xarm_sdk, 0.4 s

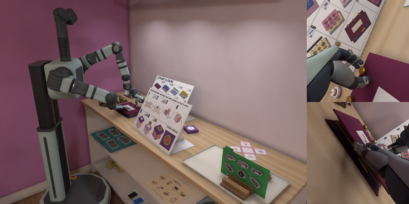R 344 200 2, 14 14 -98, 66 73 20, 41, tips 58 74 73, 29 123 78, 5 132 82, -19 125 78. L 506 260 49, 0 0 -100, -98 -19 0, 29, tips 12 -19 104, 20 -60 105, 5 -60 105, -8 -34 56. Base. Camera 557 -1409 690, 3 94 -34, 100 -3 0
right.set_servo_cartesian([343.7, 200.1, 2.1, 168.5, 0.6, 137.7])
right.set_gripper_position(435)
right.move_thumb(57.7, 73.6, 72.6)
right.move_index(29.2, 122.6, 78.0)
right.move_middle(4.9, 132.2, 81.7)
right.move_ring(-19.2, 124.5, 77.9)
left.set_servo_cartesian([505.8, 260.0, 49.4, 179.9, 0.1, -79.0])
left.set_gripper_position(305)
left.move_thumb(12.4, -18.6, 104.4)
left.move_index(19.8, -60.4, 105.5)
left.move_middle(5.3, -59.9, 104.9)
left.move_ring(-8.5, -34.1, 55.7)
base.move(0.0, 0.0, 0.0)

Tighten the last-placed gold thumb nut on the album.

right.set_servo_cartesian([344.3, 198.6, -2.6, 170.0, 0.4, 137.5])
right.set_gripper_position(278)
right.move_thumb(53.4, 77.2, 71.7)
right.move_index(29.5, 121.6, 79.1)
right.move_middle(6.3, 120.7, 94.4)
right.move_ring(-19.2, 124.1, 78.8)
left.set_servo_cartesian([507.7, 260.6, 49.2, 180.3, 0.0, -40.8])
left.move_thumb(12.3, -18.3, 104.6)
left.move_index(19.5, -60.9, 105.6)
left.move_middle(5.1, -60.4, 105.1)
left.move_ring(-8.5, -34.2, 55.7)
base.move(0.0, -0.1, 0.0)
